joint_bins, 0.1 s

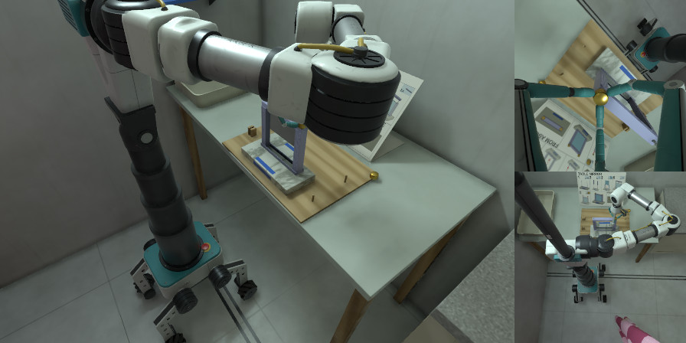R joints 86 77 -90 122 -94 87 125, 368 -299 1037, 1 0 -100, -18 98 -1, 24, tips 0 -17 167, 16 10 168, -17 9 168. Torso joints 469. Base. Camera -144 -768 1530, 43 58 -69, 79 -61 -2

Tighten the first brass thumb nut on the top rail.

126 129 130 128 129 127 80 43 128 127 128 130 129 128 127 128 128 128 128 128 128
